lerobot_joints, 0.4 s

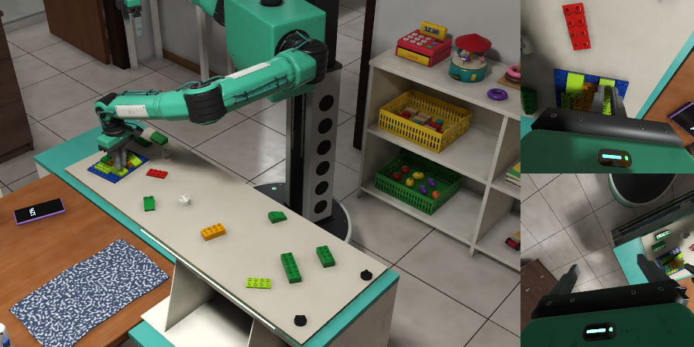R joints 110 77 -82 125 -69 109 -128, 404 -374 324, -1 0 -100, 0 100 0, 110. L joints 93 14 -109 80 96 -73 -1, 638 23 57, 0 1 -100, 91 42 0, 13. Torso joints 565. Base. Camera 1081 1679 1224, -40 -70 -59, -86 51 -1
{"right_j1.pos": 110.1, "right_j2.pos": 76.7, "right_j3.pos": -82.3, "right_j4.pos": 125.0, "right_j5.pos": -69.3, "right_j6.pos": 109.5, "right_j7.pos": -127.8, "right_grip.pos": 100, "left_j1.pos": 93.0, "left_j2.pos": 14.3, "left_j3.pos": -109.4, "left_j4.pos": 79.8, "left_j5.pos": 96.1, "left_j6.pos": -72.6, "left_j7.pos": -1.2, "left_grip.pos": 12, "t1.pos": 565.1, "forward.pos": 0.0, "left.pos": 0.0, "turn_left.pos": 0.0}

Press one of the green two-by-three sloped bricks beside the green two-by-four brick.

{"right_j1.pos": 110.2, "right_j2.pos": 76.6, "right_j3.pos": -82.3, "right_j4.pos": 125.1, "right_j5.pos": -69.2, "right_j6.pos": 109.5, "right_j7.pos": -127.6, "right_grip.pos": 100, "left_j1.pos": 96.7, "left_j2.pos": 22.3, "left_j3.pos": -108.7, "left_j4.pos": 86.8, "left_j5.pos": 96.9, "left_j6.pos": -74.7, "left_j7.pos": -16.0, "left_grip.pos": 31, "t1.pos": 564.8, "forward.pos": -0.1, "left.pos": 0.0, "turn_left.pos": 0.0}
